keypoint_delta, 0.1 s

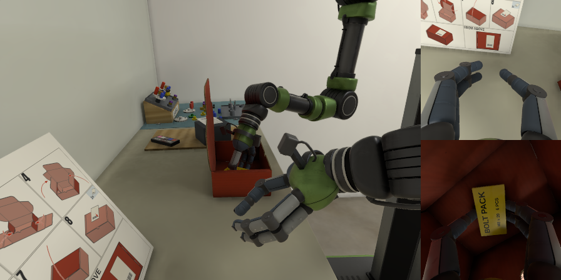R 67 377 719, -15 98 10, 54 0 84, 45, tips 0 -31 145, 12 31 147, -12 32 146. L 38 256 333, -85 53 2, 2 0 100, 30, tips 0 24 145, 12 -23 146, -12 -23 146. Base. Camera 399, -2 35 94, 100 6 0

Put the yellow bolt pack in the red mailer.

R500500500498501496503501504t500498500i500503500m500503500 L500500500t500499500i500500500m500500500
